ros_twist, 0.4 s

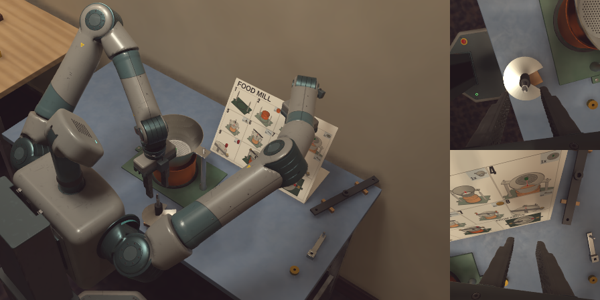R 740 -210 227, 0 0 -100, -23 -97 0, 38. L 330 3 178, 0 0 -100, 100 0 0, 52. Base. Camera -331 -862 1498, 51 46 -73, 70 -72 4

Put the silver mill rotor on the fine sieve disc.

right_twist: {linear: {x: 0.000, y: 0.000, z: 0.000}, angular: {x: 0.00, y: 0.00, z: 0.00}}
right_gripper: {position: 0.038}
left_twist: {linear: {x: -0.006, y: 0.000, z: -0.042}, angular: {x: -0.02, y: 0.01, z: 0.00}}
left_gripper: {position: 0.052}
cmd_vel: {linear: {x: 0.000, y: 0.000}, angular: {z: 0.000}}
